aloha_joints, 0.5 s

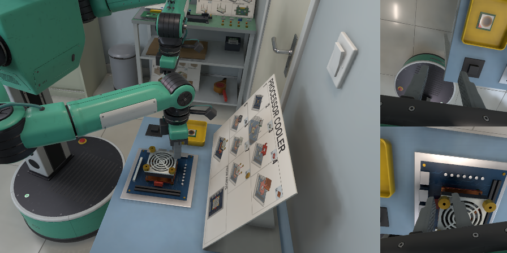R joints 91 30 -90 81 -90 90 -160, 678 -154 79, 0 -1 -100, 52 -85 1, 27. L joints 103 29 -96 103 101 -87 88, 552 73 139, 0 -1 -100, 25 -97 1, 48. Torso joints 502. Camera 909 -685 675, -26 71 -66, 93 37 4
[1.795, 0.499, -1.674, 1.791, 1.764, -1.520, 1.536, 0.44, 1.588, 0.519, -1.574, 1.422, -1.568, 1.577, -2.788, 0.24, 0.502]

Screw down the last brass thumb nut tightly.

[1.804, 0.498, -1.679, 1.790, 1.772, -1.519, 1.535, 0.44, 1.606, 0.521, -1.599, 1.426, -1.557, 1.564, -2.263, 0.12, 0.499]
